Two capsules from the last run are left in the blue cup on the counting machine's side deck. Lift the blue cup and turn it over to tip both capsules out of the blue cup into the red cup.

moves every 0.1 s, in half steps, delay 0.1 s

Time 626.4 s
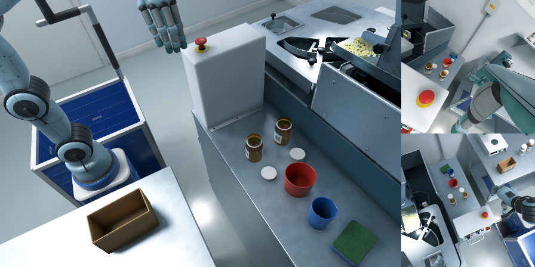C548 R465581416500600500541500409115t518487647i525624648m505625649r485625645l467623622e348547407

hold
R503506482507496498500t500503501i500496501m500496500r500496500l500497501
R509516459516492492500t500507501i500493501m500493500r500493500l500495503
R518530423528488483500t500510501i500490500m500490500r500490500l500493504
R527542399537488475500t500511500i500490500m500489500r500490500l500494503
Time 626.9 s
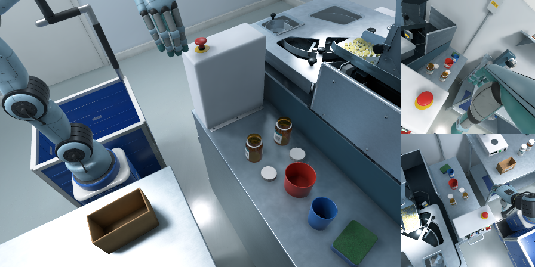C548 R466583412502600505543504410109t518492648i525618650m505619649r485620645l466619624e346547406

R535552378538490466500t500510500i500490500m500489500r500489500l501494503
R543560369536496460500t500510500i500495500m500489500r500489500l500495502
R548566365528502456500t500504500i500496500m500495500r500495500l500495502
R553570365522508454500t500504500i500496500m500496500r500496500l500497501
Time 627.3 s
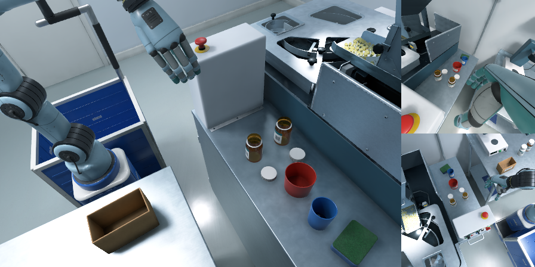C548 R473592394518594528550515415084t518505648i525607649m505605649r485606645l467611628e337548406

R557574367517512455500i500499500m500499500l500496501
R560576369511518456500t500510500i500496500m500497500
R563580375507520458500t500501500i500499500m500499500
R568580378505524461500t500504500i500497500m500498500
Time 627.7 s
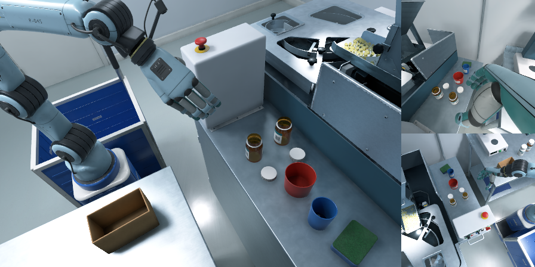C548 R484604372543583536549512413075t518511648i525604649m505603649r485604645l468602631e337549409

R572582384502524464500t500496500i500500499m500501500l499503499
R576586387500524467500i500500499
R578588391499522469500i500501500m500501500
R582590394499522469500
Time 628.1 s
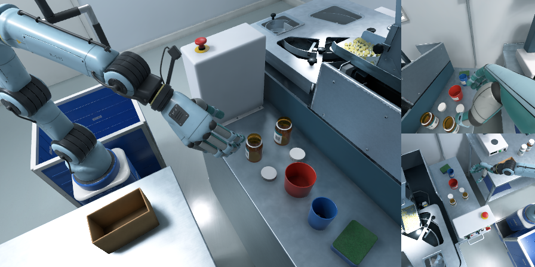C548 R498617353562572530539505408077t518509648i525603649m505603649r485604645l468601631e349549405

R583590398499520469500
R584590403499518469500
R583592408499518472500
R581588411499520479500l500503499
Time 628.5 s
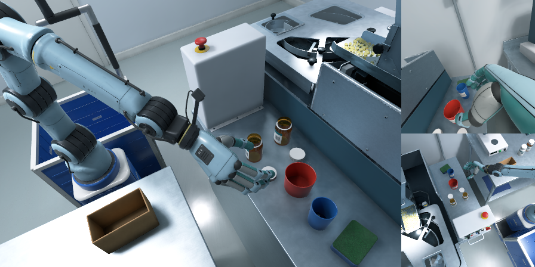C548 R513631336576560523530499405078t518508648i525603649m505603649r485604645l468601631e367553396

R582586419500522490500
R581580431500524500500
R577574443501524508500
R564560459503522510500
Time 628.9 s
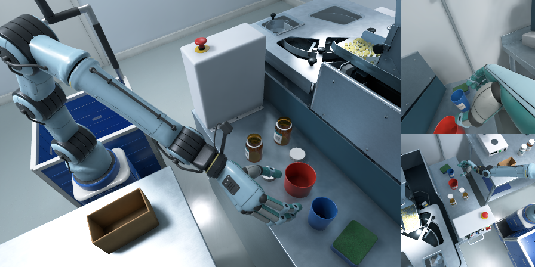C548 R527645322582556514518498402078t518508648i525603649m505603649r485604645l469601631e387560386

R550546471503518510500
R531528483
hold
hold
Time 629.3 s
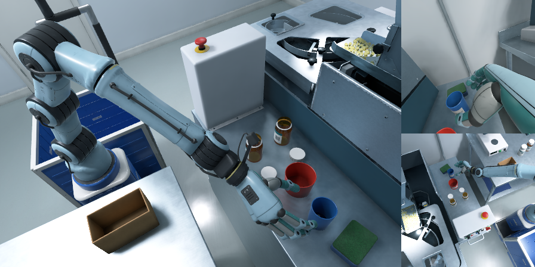C548 R535653317580560507509500400078t518508648i525603649m505603649r485604645l469601631e400564382

hold
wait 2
R517514501
R537528501502500501500t500501500i500498500m500498500r500499500l499505498
R554544501t500502500m500499500l499504499
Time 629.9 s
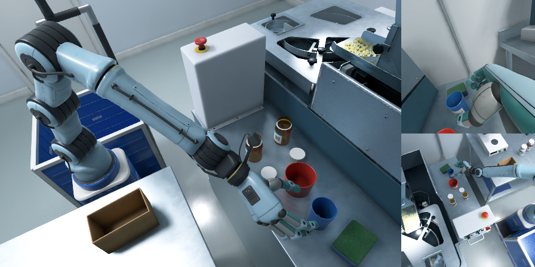C548 R535653317580560507509499400078t518508648i525603649m505603649r485604645l469601631e401564381

R562546502t500507500i500496500m500498500r500496500l499501499
R553540503t500502500m500497500r500497500l499503499
R545532504t500504500i500496500m500495500r500495500l499501499
R529520502t500504500i500495500m500495500r500495500l499503498
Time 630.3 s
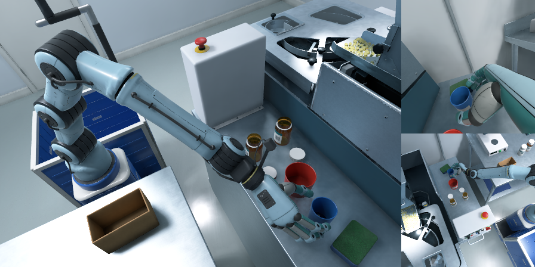C548 R545661317579561507509500400070t518513648i525600649m505601649r485600645l469599632e410570379

R519514502i500495500m500495500r500495500l499503498
Rt500504500i500495500m500495500r500495500l499504498
R504502501t500504500i500495500m500495500r500495500l499504498
Rt500504500i500495500m500495500r500495500l499509498
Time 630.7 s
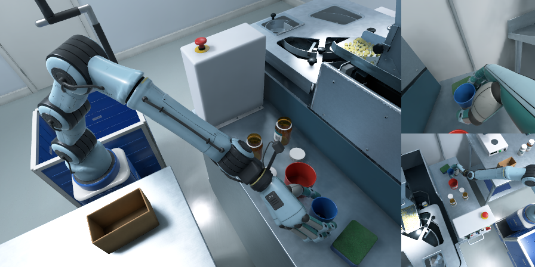C548 R549663318579560507509500400061t518516648i525594649m505595649r485595645l469598632e414573378

Rt500504500i500495500m500495500r500495500
Rt500504500i500495500m500495500r500495500
Rt500501500i500499500m500499500r500495500
Rt500506499i500498500
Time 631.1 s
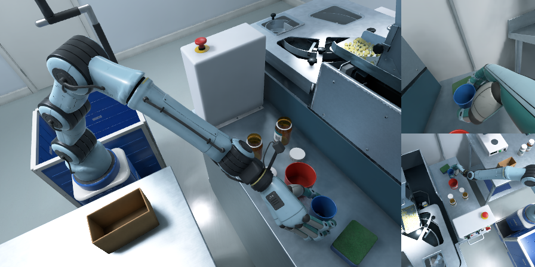C548 R549664318579560507509500400053t518519648i525589649m505590649r485588645l468605630e414573378

Rt500512498i500496499m500499499
Rt500514498i500494499m500497499
Ri500493499m500496499
Rt501513498i500491499m500494499r500498499
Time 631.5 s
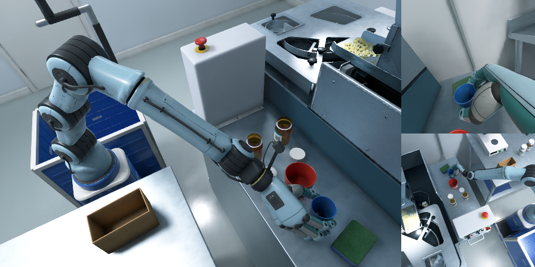C548 R549664318579560507509500400051t518521648i525589649m505590649r485585645l468605630e414573378

hold
hold
R500486500
R500472500
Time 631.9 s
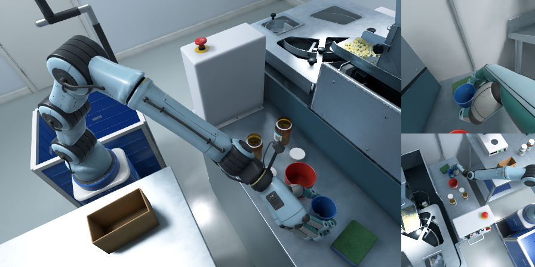C548 R549664318579560507509500400051t519521648i525588649m505589649r485584644l468605630e414573378

R500454500
R500450500
R500456500
R498468499
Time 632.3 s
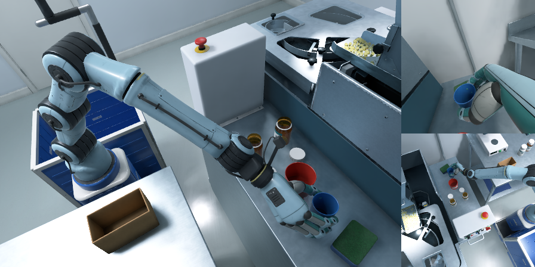C548 R549658318579560507509500400051t519521648i525588649m505589649r485584644l468605630e412571379

hold
hold
hold
hold
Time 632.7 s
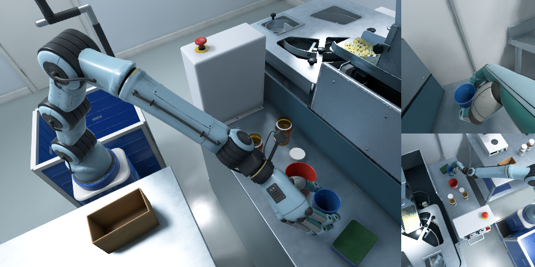C548 R549654317579560507509500400051t519521648i525588649m505589649r485584644l468605630e411569380

R502490501490492503500
R500482503478482506500
R501472506466470509500
R500472507456462512500
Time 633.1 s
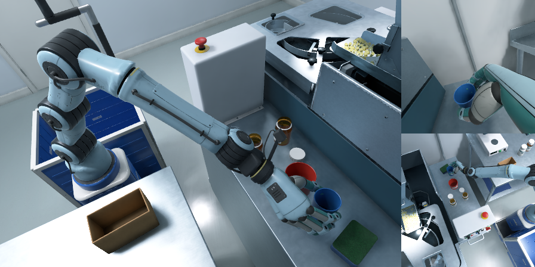C548 R549653318578562507513496401051t519521648i525588649m505589649r485584644l468605630e410569380

R500472513450458512500
R498478516449458511500
R499484522447458510500
R497490523446458509500
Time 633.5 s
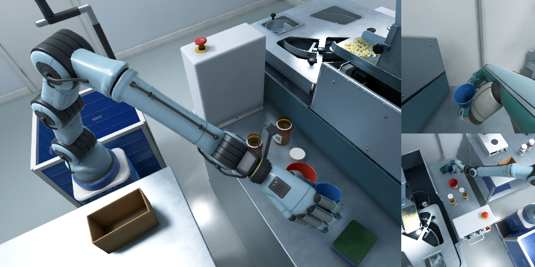C548 R549649319572569506536471411051t519521648i525588649m505589649r485584644l468605630e407569379

R498496529446458509500
R498500532445458506500
R496504535445460506500t499514498r500500501
R496508535444462505500
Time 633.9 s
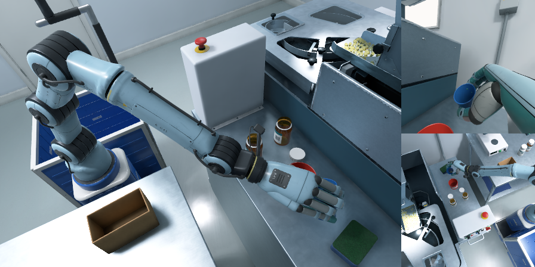C548 R548647323568574500556448436051t519521648i525588649m505589649r485584644l468605630e405569379

R496508538444464505500
R498510536444464505500r500498500e502496497
R496508535445466503500
R497508530448468503500
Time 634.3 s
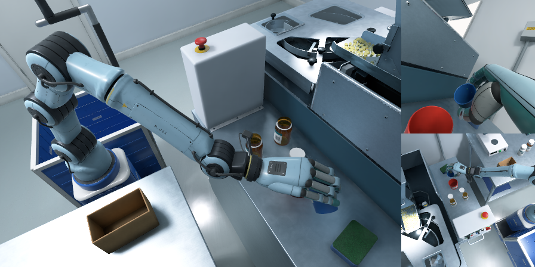C548 R548649329566574490569434470051t518521648i525588649m505590649r485585645l468605630e404569379

R498506529450472502500
R499504524452474503500
R500502523453476502500
R501498518455478503500
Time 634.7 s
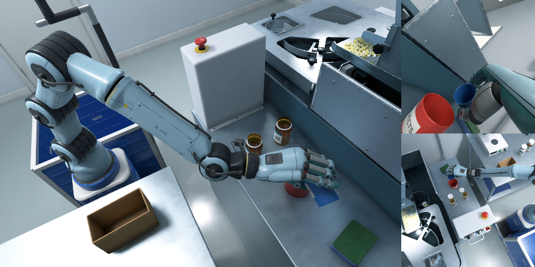C548 R547650333568570479572431503051t518521648i525588649m505590649r485584645l468605630e404569379

R501496516456480502500
R501494516458480503500t501514498r500498499
R499494514458482503500
R501494516458482503500
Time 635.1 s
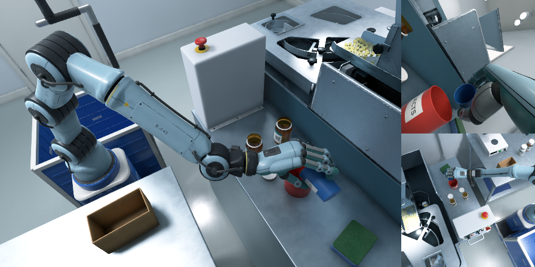C548 R548649336570564469571437530051t518521648i525588649m505590649r485584645l468605630e404569379

R499494514458484503500
R499496514456484504500
R499498514456484504500
R499498514455484506500
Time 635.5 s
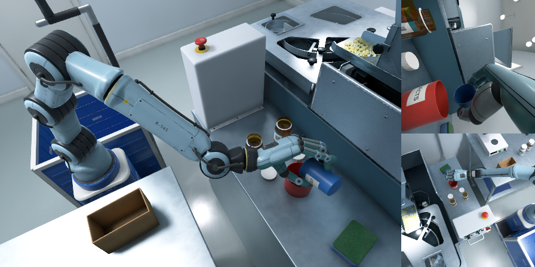C548 R548648338573556460568448552051t518521648i525588649m505589649r485584644l468605630e403568380

R499500514455486506500
R497500513455488506500
R497500513455488506500
R497500513457488507500
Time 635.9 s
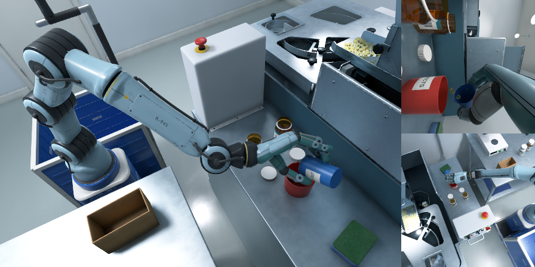C548 R548648340575547453564467569051t518521648i525588649m505589649r485584644l468605630e403568381

R497500513456490509500
R497502513456490509500
R497504510454492510500
R497504510456492512500
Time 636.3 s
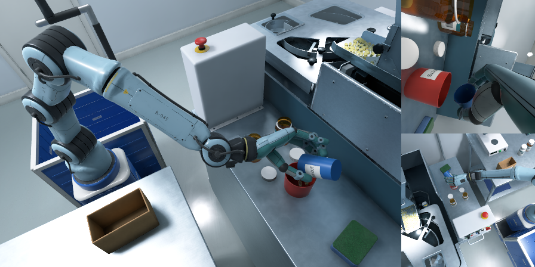C548 R547647342576536446561490579051t518521648i525588649m505589649r485584644l468605630e402567383

R498502509460494512500
R500500507467496510500
R499500504478498506500
hold
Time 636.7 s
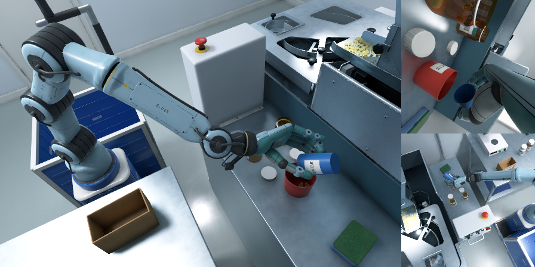C548 R547647343576528442557513581051t518521648i525588649m505589649r485584644l468605630e401567385

hold
hold
hold
hold
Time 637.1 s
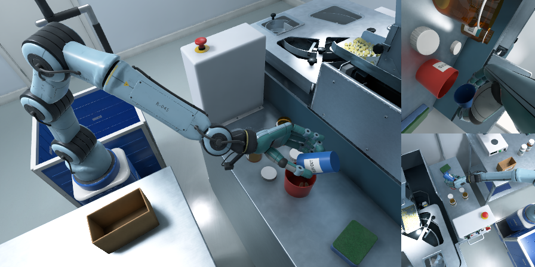C548 R547647343576525440557518580051t518521648i525588649m505589649r485584644l468605630e400567386

hold
hold
R501498498512502497500
R501498496529504492500
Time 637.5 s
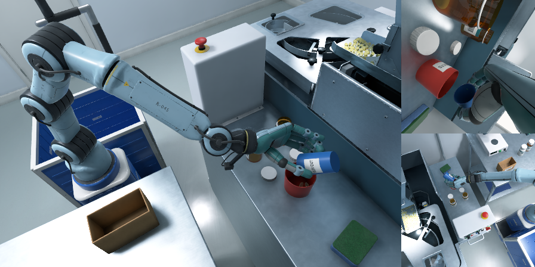C548 R547647343576526441557518580051t518521648i525588649m505589649r485584644l468605630e400567386

R500496490547506488500
R501496486559510485500
R502494484567512485500
R502496481569514485500
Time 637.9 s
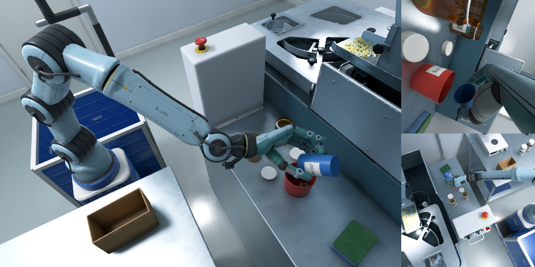C548 R547647342576534445560496580051t518521648i525588649m505589649r485584644l468605630e401567383

R503498480570516488500
R503500480569520490500
R503500477567522491500
R501502478566524493500
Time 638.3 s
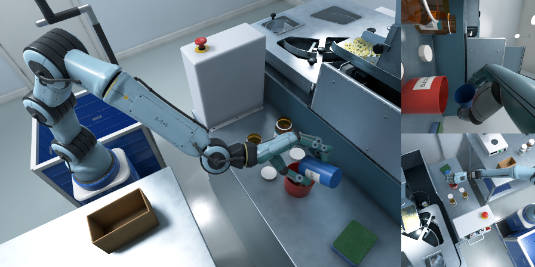C548 R548648340574550455565461565051t518521648i525588649m505589649r485584644l468605630e403568380

R500504477568524494500
R500506477566526495500
R500504477566528495500
R499504474564530496500
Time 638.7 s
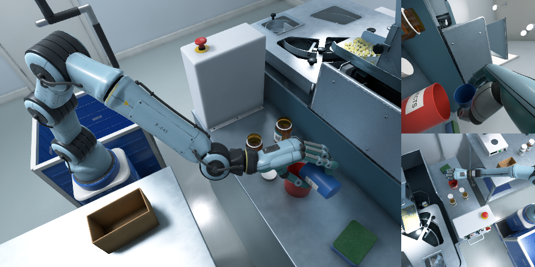C548 R548649336571563468571438534051t518521648i525588649m505589649r485584644l468605630e404569379

R501500473564532496500
R502496468564534496500
R501492466564534496500
R502490464561536496500
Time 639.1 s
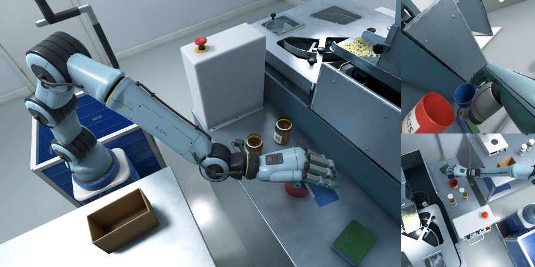C548 R548650332567572482572431495051t518521648i525588649m505589649r485584644l468605630e404569378

R502490464561538496500
R502490464559540495500
R502492464559540495500
R504494465559540495500
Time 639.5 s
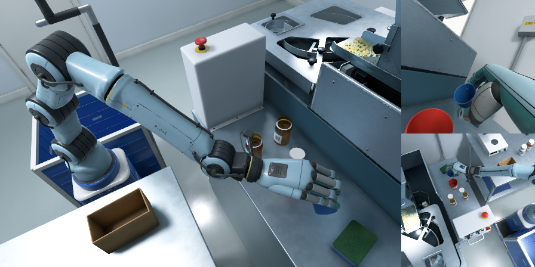C548 R548648327567574495565439455051t518521648i525588649m505589649r485584644l468605630e405569379

R504498468558542494500
R502500471557542491500
R501506476554544491500
R501512478553544490500i499492498r500499500
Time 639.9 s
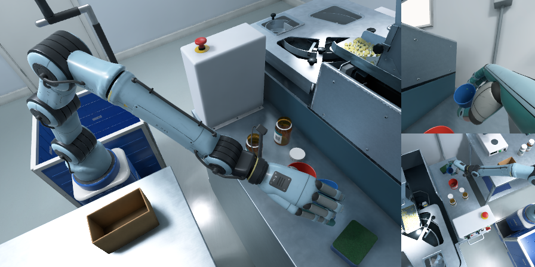C548 R549648321570572505548459423051t518521648i525588649m505589649r485584644l468605630e406569379

R499522484553544490500
R500530487551544489500
R499542492544540488500
R498556496534532491500
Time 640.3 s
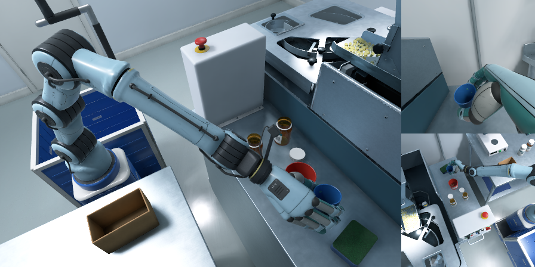C548 R549650318576565508524484404051t518521648i525588649m505589649r485584645l468605630e408569379

R498560499522520494500
R498558499
R500544500
R498530499t500511498i499494499
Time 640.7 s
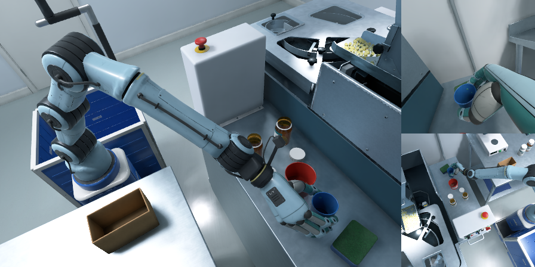C548 R549659318580560507509500400051t518521648i524588649m505589649r485584645l468605630e413572379

R500516500t500504500i500498500m500498500r500499500l500501500
Rt500499500i500501500m500501500r500501500
R500504500
Ri500501500m500501500r500502500l500501500
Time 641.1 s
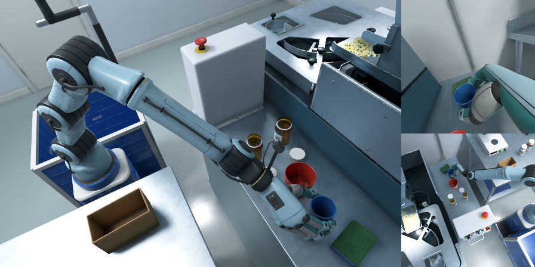C548 R549663318580560507509500400053t518519648i524589649m505590649r485584645l468606630e414573378

Rt500499500i500501500m500501500r500502500l500501500
Rt500498500i500503500m500503500r500503500l500503499
Rt500494500i500507500m500507500r500508500l500506498
Rt500491500i500509500m500510500r500514500l500509496
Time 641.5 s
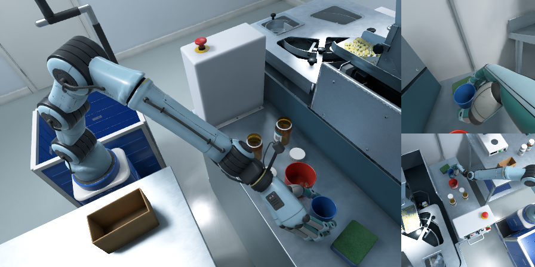C548 R549664318580560507509500400056t518518648i524591649m505592649r485587645l468607630e414573378

Rt500491500i500510500m500510500r500515500l499508496
Rm500506500
Rl499504498
R493494500
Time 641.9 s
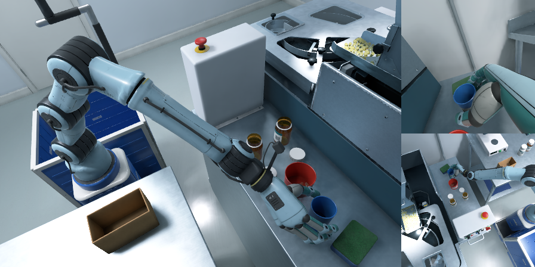C548 R549664318580560507509500400076t518509648i525602649m505603649r485602645l468613627e414573378

R478482499l499503499
R457464497l499502499
R436442494t500501500
R426426494t500497500i500504500m500503500r500504500l500502499
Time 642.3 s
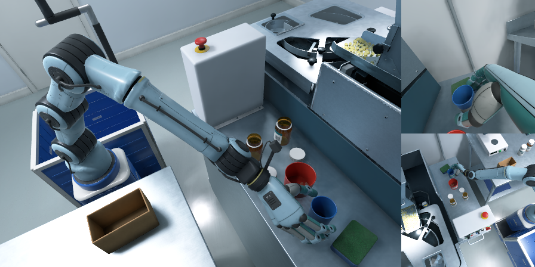C548 R546661317580560507509500400078t518508648i525603649m505603649r485604645l467614627e411571379

R424412494t500494500i500507500m500507500r500507500l500505498
R432412496t500490500i500510500m500510500r500510500l500506497
R445420496t500489500i500510500m500511500r500510500l500506497
R464438498t500489500i500507501m500511500r500510500
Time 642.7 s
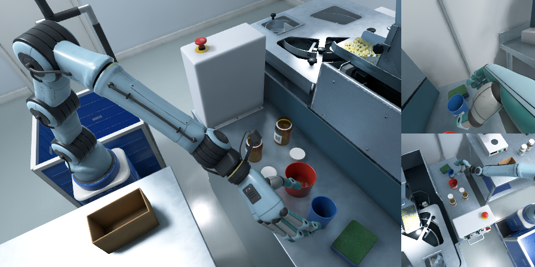C548 R534648316580560507509500400090t518502648i525610649m504610650r485610645l467619625e398562382

R481464498t500490499i500509500m500511500r500509500
Rt500493499i500507500r500508500
Ri500505499
hold
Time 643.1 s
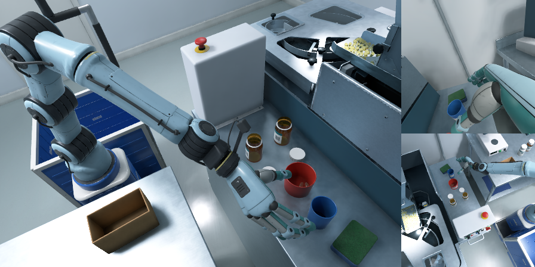C548 R529640316580560507509500400115t518489647i525622649m504623650r485623645l467623623e392558384

hold
hold
hold
hold
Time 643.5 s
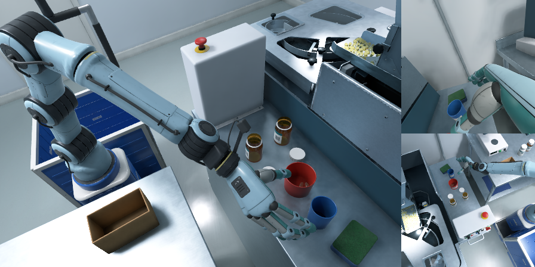C548 R529640316580560507509500400115t518487647i525624648m504624650r485625645l467623623e392558384

hold
hold
hold
hold
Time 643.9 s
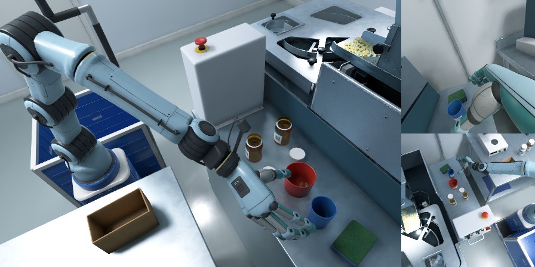C548 R529640316580560507509500400115t518487647i525624648m504624650r485625645l467623623e392558384

hold
